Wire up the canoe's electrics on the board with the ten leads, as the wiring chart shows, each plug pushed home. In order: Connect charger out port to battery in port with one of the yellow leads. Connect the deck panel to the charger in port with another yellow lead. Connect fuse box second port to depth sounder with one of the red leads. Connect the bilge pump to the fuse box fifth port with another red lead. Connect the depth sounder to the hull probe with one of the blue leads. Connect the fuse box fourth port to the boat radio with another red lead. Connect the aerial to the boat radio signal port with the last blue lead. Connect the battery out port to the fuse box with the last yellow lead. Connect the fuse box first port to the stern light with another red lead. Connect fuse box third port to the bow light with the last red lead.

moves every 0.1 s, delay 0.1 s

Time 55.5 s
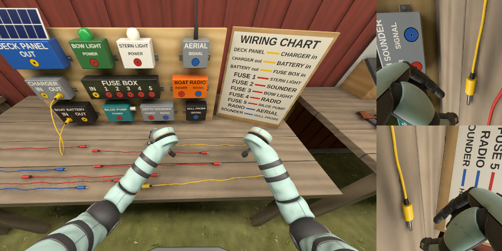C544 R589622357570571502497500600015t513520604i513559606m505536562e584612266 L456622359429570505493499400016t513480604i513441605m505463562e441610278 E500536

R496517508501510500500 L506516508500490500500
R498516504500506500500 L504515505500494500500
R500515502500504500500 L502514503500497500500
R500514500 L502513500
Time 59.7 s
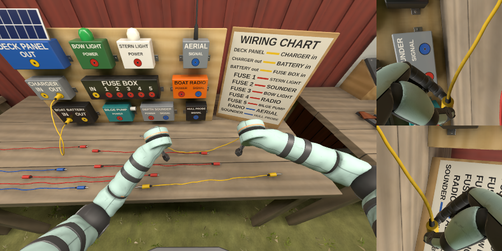C544 R568602353566572520470501595003t513528604i514551605m506537554e611573284 L457611354434571522467499406004t513473604i516450606m505463554e433610276 E500536

R471461481499486501500 L494479480499512500500
R471460481499486501500 L493478480499512499500
R471461481499486501500 L493478480499513499500
R471461482499486501500 L493478480499513500500
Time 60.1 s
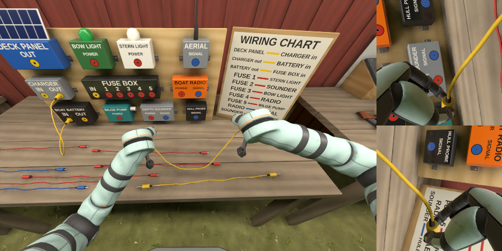C544 R554585345560573533450501587003t513529604i514551605m506538552e610566288 L454602346440572535449498414004t513473604i516450606m505462553e427612271 E500536

R471460482499486501500 L493479480499513500500
R471460481499486501500e485468518 L494479480500513500500e486499495
R471460481499486501500e484465517 L494478480500513500500e482496498
R471460481499486501500e481468516 L493478480499513499500e481493500
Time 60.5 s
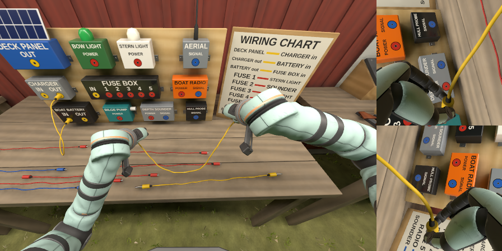C544 R541568338551574545433502574003t513529604i514551605m506538552e606555294 L451593337449573546432498427004t513473604i516450606m505462553e422612269 E500536

R471461482499486501500e479471514 L493478481499512499500
R474464483499487501500t503517494e479473512 L494480482499511500500t504484494
R478468485499489501500e481476510 L495483485499510500500
R484477489500492501500e483483508 L497489491499507499500
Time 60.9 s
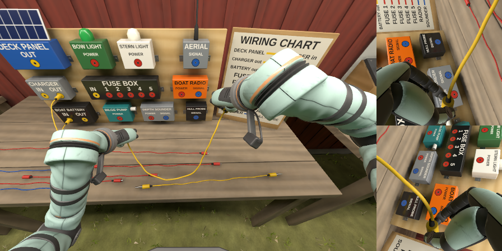C544 R527551330540575553419502558003t513529604i514551605m506538552e599543299 L448584329459573554419498441004t513473604i516450606m505462553e416609270 E500536

R490484492500494501500e486490506 L499494497
R496491496 Le500501499
R500496498
hold
